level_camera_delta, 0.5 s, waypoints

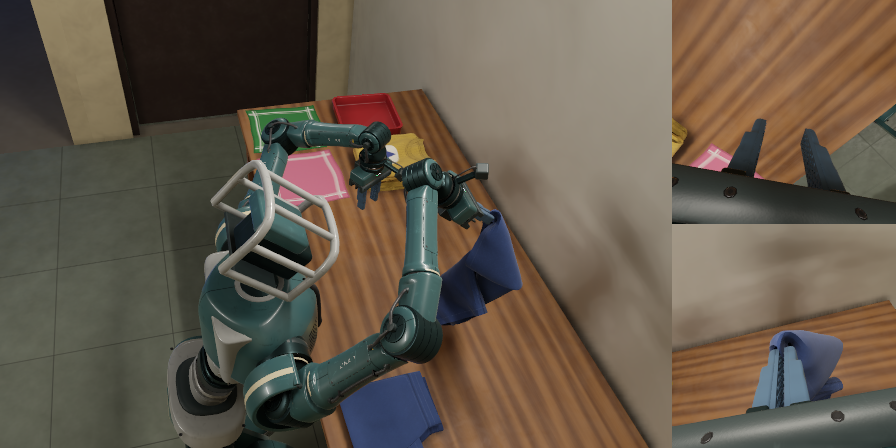R 356 919 951, 75 64 19, 24 0 -97, 3. L 140 1153 1238, 0 100 1, -71 0 -71, 38. Base. Camera 1384, 3 71 70, 100 -5 0

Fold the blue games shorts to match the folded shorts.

R500500500500500500502 L500500500 B499556500
